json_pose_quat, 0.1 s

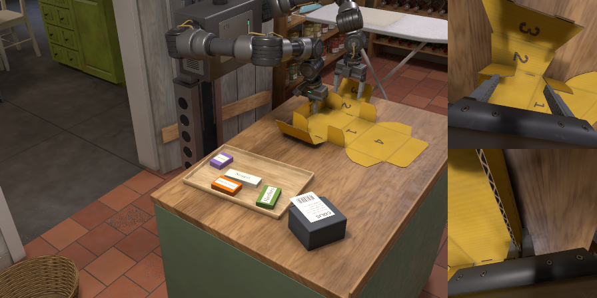R 480 60 20, 1 19 -98, -100 2 0, 3. L 575 148 94, -1 -5 -100, 100 1 -1, 92. Base. Camera 1315 -1428 920, -56 63 -54, 76 65 -4
{"right": {"position": [0.480, 0.060, 0.020], "rotation": [0.070, -0.698, 0.710, 0.066], "gripper": 0.003}, "left": {"position": [0.575, 0.148, 0.094], "rotation": [0.013, 0.705, 0.709, -0.021], "gripper": 0.092}, "base": [0.000, 0.000, 0.000]}

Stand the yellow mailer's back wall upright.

{"right": {"position": [0.480, 0.061, 0.010], "rotation": [0.066, -0.704, 0.704, 0.068], "gripper": 0.000}, "left": {"position": [0.614, 0.147, 0.114], "rotation": [0.014, 0.705, 0.709, -0.013], "gripper": 0.093}}
